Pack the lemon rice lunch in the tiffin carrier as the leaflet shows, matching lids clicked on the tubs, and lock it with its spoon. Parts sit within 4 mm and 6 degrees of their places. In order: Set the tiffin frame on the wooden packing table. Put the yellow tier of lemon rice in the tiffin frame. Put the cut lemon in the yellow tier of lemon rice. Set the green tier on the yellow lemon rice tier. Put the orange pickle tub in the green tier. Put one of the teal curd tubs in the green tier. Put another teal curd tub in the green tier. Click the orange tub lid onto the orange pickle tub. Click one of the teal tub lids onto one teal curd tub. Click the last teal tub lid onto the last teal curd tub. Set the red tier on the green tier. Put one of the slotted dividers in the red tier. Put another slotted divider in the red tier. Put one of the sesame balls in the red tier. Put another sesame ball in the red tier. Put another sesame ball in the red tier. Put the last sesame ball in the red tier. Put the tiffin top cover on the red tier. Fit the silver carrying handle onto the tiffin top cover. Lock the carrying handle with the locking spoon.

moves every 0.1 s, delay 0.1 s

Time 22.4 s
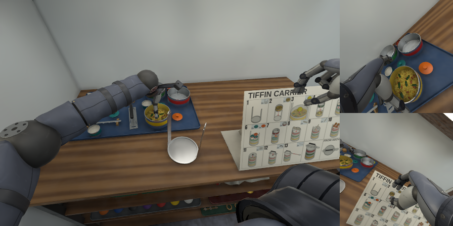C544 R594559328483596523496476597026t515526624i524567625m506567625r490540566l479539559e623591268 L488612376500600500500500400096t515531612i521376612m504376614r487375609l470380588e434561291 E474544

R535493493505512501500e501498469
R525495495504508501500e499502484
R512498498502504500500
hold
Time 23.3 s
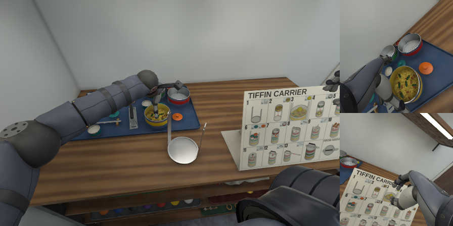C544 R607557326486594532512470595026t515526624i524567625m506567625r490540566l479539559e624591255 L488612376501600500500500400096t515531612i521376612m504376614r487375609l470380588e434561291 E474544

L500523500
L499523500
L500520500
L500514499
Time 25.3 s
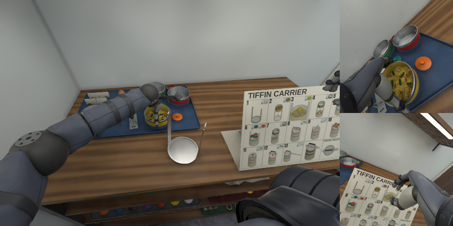C544 R607557326486594532512470595026t515526624i524567625m506567625r490540566l479539559e624591255 L488625376501600500500500400096t515530613i521385619m504387622r488390620l472391599e435569290 E474544

Lm500504500
Lt500498501i500504501m500503500
Lt500500499i500504502m500504501
Lt499500499i500506502m500505501
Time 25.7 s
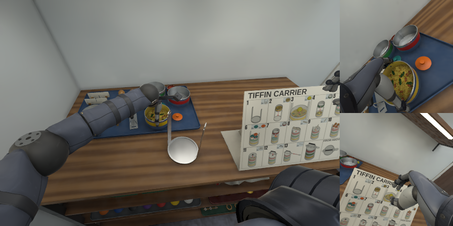C544 R607557326486594532512470595026t515526624i524567625m506567625r490540566l479539559e624591255 L488625376501600500500500400096t516525616i521386619m504387621r488390620l472394601e435569290 E474544

Lt499497501i500509504m500508503r500502501l500502501
L500499500t499494503i500509504r500503501l500502502
L500492500
L500484500t498494502i499510504m500509502
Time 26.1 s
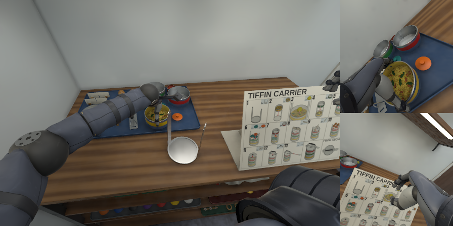C544 R607557326486594532512470595026t515526624i524567625m506567625r490540566l479539559e624591255 L488624376501600500500500400096t516523617i521386620m504388623r487391621l472395602e435568290 E474544

L500469501e497480502
L500454500
L500445499t496496501i500511504m501509502r501502501
L500443498500501501500
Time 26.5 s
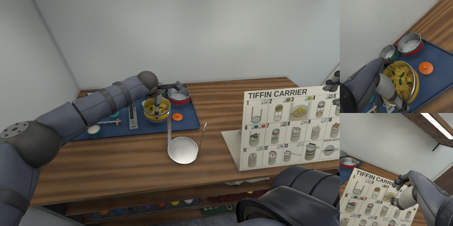C544 R607557326486594532512470595026t515526624i524567625m506567625r490540566l479539559e624591255 L488610376501600500500500400096t517522617i521386620m504388623r487392621l472396602e434562290 E474544

L501443496e498469499
L503444492500503500500r501504501e498462499
L507446484500505500500e492461494
L510451475500508500500e489462492
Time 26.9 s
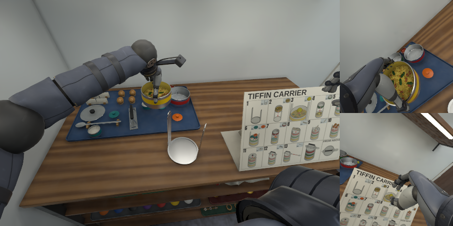C544 R607557326486594532512470595026t515526624i524567625m506567625r490540566l479539559e624591255 L489584373500600500495500400096t516522617i522386620m504388623r488392621l472396602e432544290 E474544

L515458466500511500500e485467490
L517466459499513500500e483471488
L519475454499515500500e483474488
L520484451500516500500i499512504m500510502r500504501e482486490
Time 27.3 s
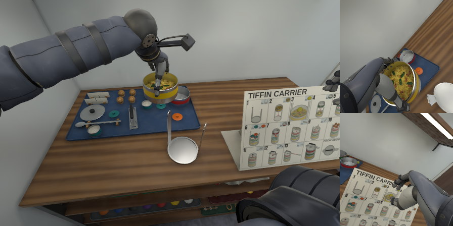C544 R607557326486594532512470595026t515526624i524567625m506567625r490540566l479539559e624591255 L495570359500600500480500402096t516522617i522386620m504388623r488392621l472396602e427534286 E474544

L522492449500516499500
L522498448499516499500
L521504450499516500500i499510504m501510502r501504501
L520508453499516500500
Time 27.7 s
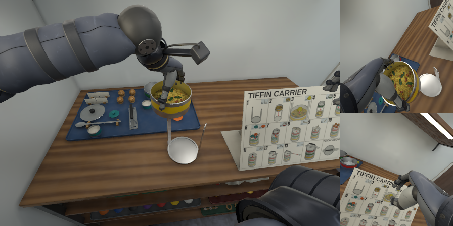C544 R607557326486594532512470595026t515526624i524567625m506567625r490540566l479539559e624591255 L505568335500600500454500411096t516522617i522387620m504388623r487392621l472396602e419530283 E474544

L516512463499512499500e495506500
L511516474499508499500i499512504e497507501
L506526487500505500500e497511502
L502536496500502500500
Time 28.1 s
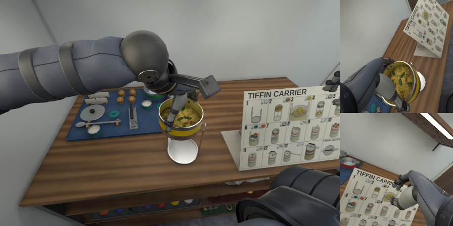C544 R607557326486594532512470595026t515526624i524567625m506567625r490540566l479539559e624591255 L510574323500600500443500418096t516522617i522386620m504388623r488392621l472396602e418533283 E474544

L500545500i499510504
L500552500
L500555500
L500554500i498512504e499530503
